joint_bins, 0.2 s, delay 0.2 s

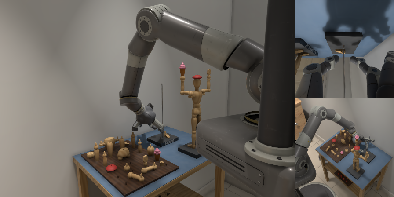R joints -36 58 -20 90 -54 51 27, 689 38 84, 26 -64 -72, 95 31 7, 32, tips 0 -29 175, 30 122 159, 0 27 178, -30 124 157. Torso joints 792. Camera -278 472 454, 91 -36 -19, -37 -93 -3

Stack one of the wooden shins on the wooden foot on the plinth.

121 134 130 104 134 166 116 54 128 128 128 128 128 128 128 128 128 128 128 128 128
